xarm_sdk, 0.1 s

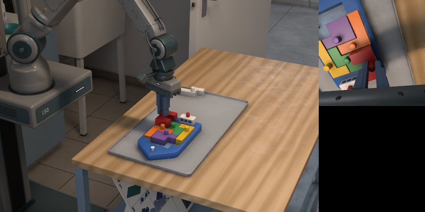R 569 50 71, 0 0 -100, -97 25 0, 12. Base. Camera 1289 -1291 885, -43 78 -46, 88 48 0
arm.set_servo_cartesian([568.6, 49.7, 70.6, -179.8, -0.2, -104.5])
arm.set_gripper_position(96)
base.move(0.0, 0.0, 0.0)

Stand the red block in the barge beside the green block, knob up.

arm.set_servo_cartesian([568.5, 50.0, 60.8, -179.6, -0.2, -104.4])
arm.set_gripper_position(4)
base.move(-0.2, 0.0, 0.0)
